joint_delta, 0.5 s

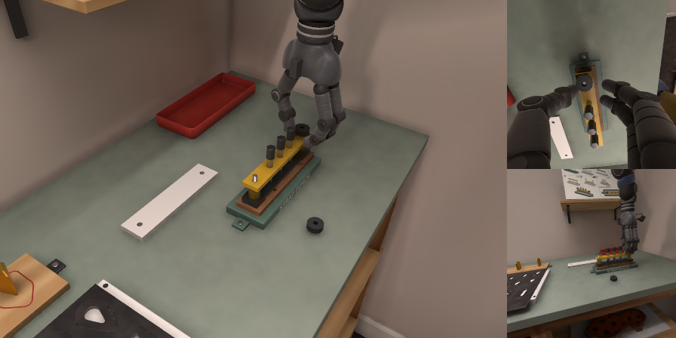R joints 137 39 -133 101 -75 32 -44, 765 -331 962, 0 -1 -100, -99 -12 0, 38, tips 0 -34 178, 15 27 178, -15 26 178. Torso joints 464. Base. Camera 297 172 1403, 60 -50 -62, -61 -79 4

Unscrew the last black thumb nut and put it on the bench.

R521536495542492491501493t500507498i500500500m500500500 T501 B500500501
